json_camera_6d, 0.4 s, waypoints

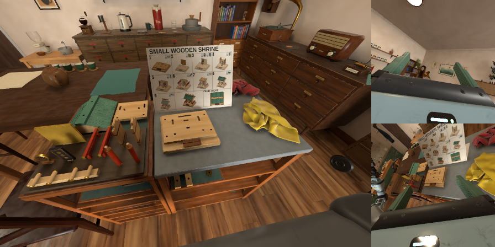R 334 -83 205, -67 -13 73, 74 -9 66, 110. L -387 -274 139, 38 -92 -2, 80 34 -49, 110. Base. Head -10 46. Camera 1231, 0 -69 -72
{"right": {"position": [0.334, -0.083, 0.205], "rotation": [0.020, -0.987, -0.160, 0.744, -0.092, 0.662], "gripper": 0.110}, "left": {"position": [-0.387, -0.274, 0.139], "rotation": [-0.462, -0.168, -0.871, 0.800, 0.344, -0.491], "gripper": 0.110}, "base": [0.000, 0.000, 0.000], "head": [-0.175, 0.803]}

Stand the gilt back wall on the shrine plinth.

{"right": {"position": [0.334, -0.083, 0.204], "rotation": [0.021, -0.987, -0.160, 0.743, -0.092, 0.663], "gripper": 0.110}, "left": {"position": [-0.370, -0.263, 0.152], "rotation": [-0.293, -0.131, -0.947, 0.723, 0.617, -0.309], "gripper": 0.110}, "base": [0.000, 0.000, 0.000], "head": [-0.175, 0.803]}
